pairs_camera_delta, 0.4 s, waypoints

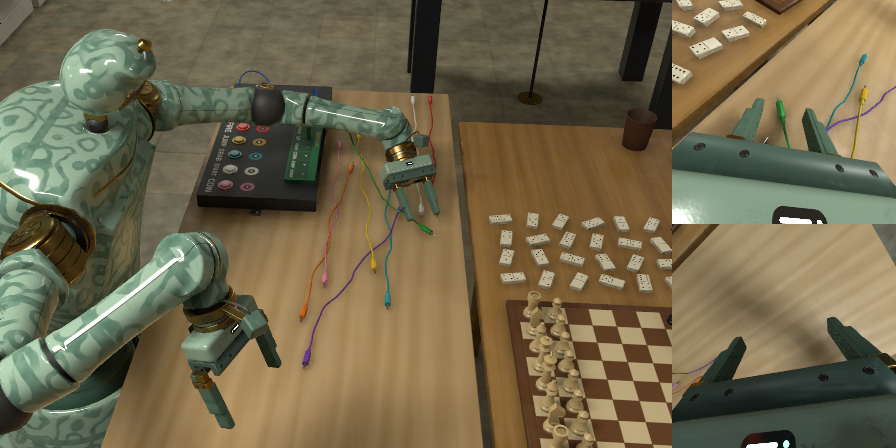R -118 224 1104, 30 84 45, -46 54 -70, 110. L 188 -26 1758, 30 92 -26, -93 22 -30, 53. Base. Camera 1840, 1 -80 -60

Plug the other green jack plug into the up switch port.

R: position x=+0 y=+0 z=+0 | L: position x=+6 y=+15 z=+2 grip=-24 | base forward=+0 left=+0 turn_left=+0.0
